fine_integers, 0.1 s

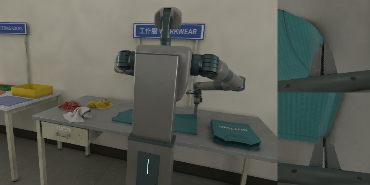R 643 -208 841, 3 0 -100, 100 2 3, 5. L 754 303 875, 2 1 -100, 100 2 2, 3. Base. Camera -1032 -194 1375, 93 29 -22, 30 -95 5
64326,-20828,84083,21855,22238,343,547,75382,30291,87519,21937,22331,319,308,0,0,0

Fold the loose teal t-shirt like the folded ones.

63812,-20832,85077,21771,22156,512,716,73657,30248,90010,21867,22241,296,0,4,-9,0
